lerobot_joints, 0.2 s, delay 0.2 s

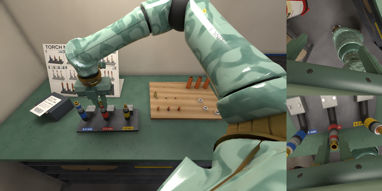R joints 126 25 -123 98 135 -81 121, 503 -125 158, -1 -1 -100, -58 -81 1, 19. L joints 144 65 -109 123 158 -121 98, 383 290 298, 0 0 -100, 0 -100 0, 110. Torso joints 273. Base. Head -40 44. Camera 156 -53 512, 55 -46 -69, -64 -77 0
{"right_j1.pos": 126.2, "right_j2.pos": 24.7, "right_j3.pos": -122.6, "right_j4.pos": 98.1, "right_j5.pos": 135.5, "right_j6.pos": -80.7, "right_j7.pos": 120.7, "right_grip.pos": 17, "left_j1.pos": 144.0, "left_j2.pos": 64.8, "left_j3.pos": -109.3, "left_j4.pos": 122.5, "left_j5.pos": 157.9, "left_j6.pos": -121.2, "left_j7.pos": 98.2, "left_grip.pos": 100, "t1.pos": 273.3, "forward.pos": 0.0, "left.pos": 0.0, "turn_left.pos": 0.0, "pan.pos": -40.0, "tilt.pos": 43.9}

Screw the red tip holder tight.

{"right_j1.pos": 127.3, "right_j2.pos": 23.7, "right_j3.pos": -124.1, "right_j4.pos": 97.8, "right_j5.pos": 136.7, "right_j6.pos": -80.2, "right_j7.pos": 126.5, "right_grip.pos": 27, "left_j1.pos": 144.1, "left_j2.pos": 64.8, "left_j3.pos": -109.3, "left_j4.pos": 122.6, "left_j5.pos": 157.9, "left_j6.pos": -121.2, "left_j7.pos": 98.2, "left_grip.pos": 100, "t1.pos": 273.3, "forward.pos": 0.0, "left.pos": 0.1, "turn_left.pos": 0.0, "pan.pos": -40.0, "tilt.pos": 43.9}
